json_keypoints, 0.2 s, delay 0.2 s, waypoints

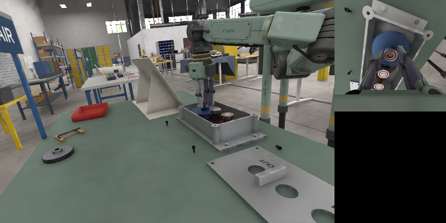R 538 -183 946, 0 0 -100, -100 8 0, 33. Base. Camera 1068 248 1139, -60 -74 -30, -75 65 -12
{"arm": {"points": [537.8, -182.8, 1065.9, 564.7, -185.2, 946.0, 511.7, -181.1, 945.8]}, "base": [0.0, 0.0, 0.000]}

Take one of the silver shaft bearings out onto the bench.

{"arm": {"points": [538.4, -182.9, 1071.7, 548.1, -181.2, 951.7, 528.3, -185.4, 951.8]}, "base": [-0.1, 0.3, 0.000]}
